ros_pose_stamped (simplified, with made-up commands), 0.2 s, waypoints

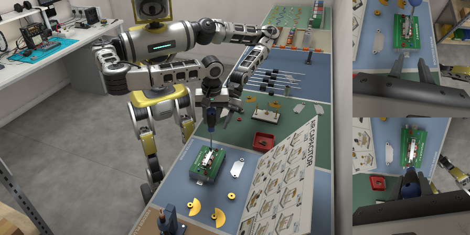R 414 64 212, 0 0 -100, -45 -89 0, 33. L 345 143 112, 36 -61 -71, -86 -52 0, 34. Base. Camera 1045 -276 772, -76 25 -60, 37 93 -7
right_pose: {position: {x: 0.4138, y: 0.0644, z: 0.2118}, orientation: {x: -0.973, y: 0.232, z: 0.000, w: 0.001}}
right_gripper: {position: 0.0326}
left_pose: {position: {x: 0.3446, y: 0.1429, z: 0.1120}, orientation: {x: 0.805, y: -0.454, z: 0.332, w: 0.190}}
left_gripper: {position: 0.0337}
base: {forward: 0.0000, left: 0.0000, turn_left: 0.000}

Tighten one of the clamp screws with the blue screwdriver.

right_pose: {position: {x: 0.4150, y: 0.0651, z: 0.2098}, orientation: {x: -0.877, y: 0.480, z: -0.001, w: 0.001}}
right_gripper: {position: 0.0228}
left_pose: {position: {x: 0.3451, y: 0.1427, z: 0.1120}, orientation: {x: 0.806, y: -0.452, z: 0.332, w: 0.188}}
base: {forward: 0.0000, left: 0.0000, turn_left: -0.001}
